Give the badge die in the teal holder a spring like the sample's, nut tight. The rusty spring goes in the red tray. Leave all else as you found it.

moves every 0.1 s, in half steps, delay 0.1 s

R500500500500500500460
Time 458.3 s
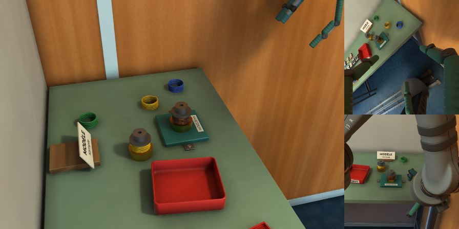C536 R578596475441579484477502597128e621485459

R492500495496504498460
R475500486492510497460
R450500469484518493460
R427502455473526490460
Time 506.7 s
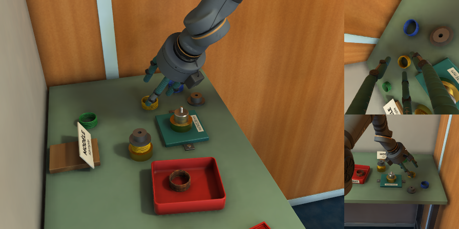C536 R486632455462581544592529527070e551526421

R473530516
R487522513
R494510506
hold
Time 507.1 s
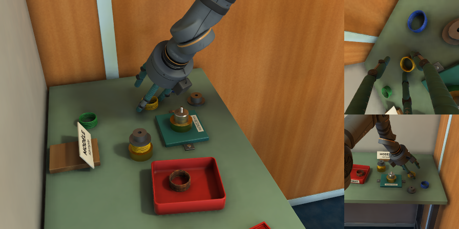C536 R482637458462581544592529527070e548531422

hold
hold
R502500500500500500475
hold
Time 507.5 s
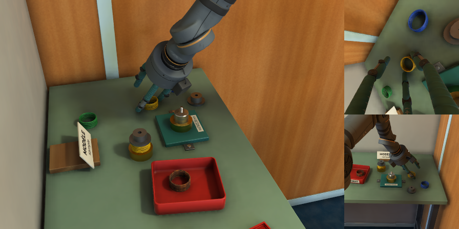C536 R482637458462581544592529527070e548531422

hold
hold
hold
hold
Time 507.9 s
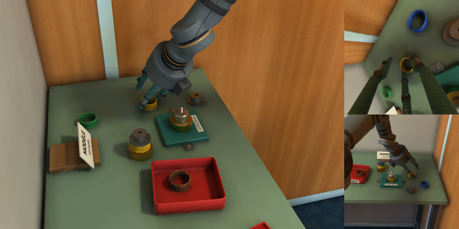C536 R482637458462581544592529527053e548531422

R500498502
R500484500
R500464500500502500490
R502434498500504500500
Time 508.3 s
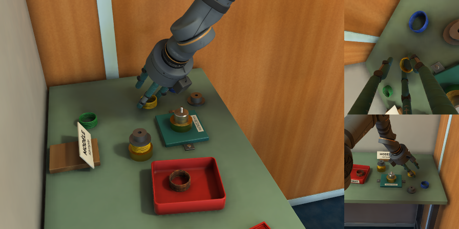C536 R482633458462581544592529526053e549528422

R507414492500506500500
R526418470500510498500
R545438449500514498500
R558466430500516500500
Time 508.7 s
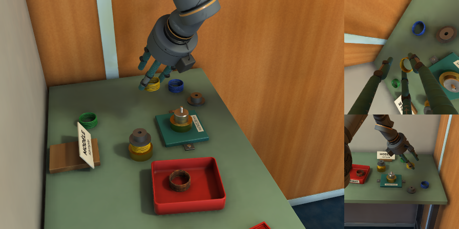C536 R487617452465581546593529520053e553513417

R567488422500516500500
R567500424502514498500
R564506428500512498500
R545518447500508498500
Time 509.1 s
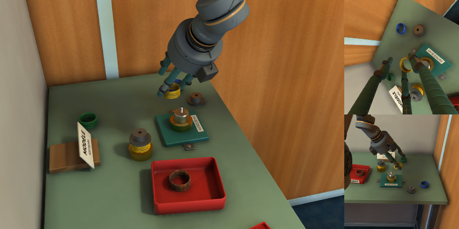C536 R501615436469581550595530511053e558507405

R526530470
R511534489500502498500
R502526496
R500512498
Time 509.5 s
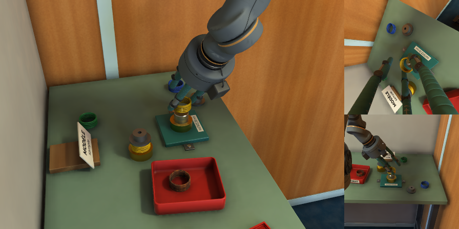C536 R505621432471581551595529509053e557511402

hold
R502500500
hold
R500502500
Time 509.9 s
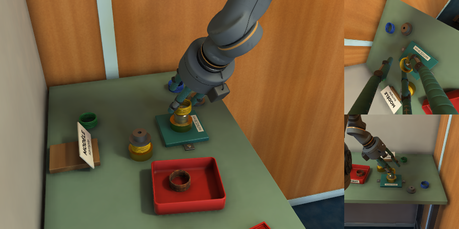C536 R505622432471581551595529509053e557512402

R500508500
R500516500
R500524500
R498526500
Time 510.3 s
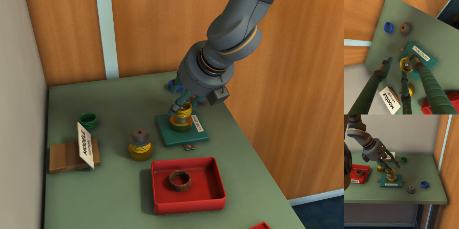C536 R505625432471581551595529509053e555514401

R500526500
R500520500
R500512500
hold
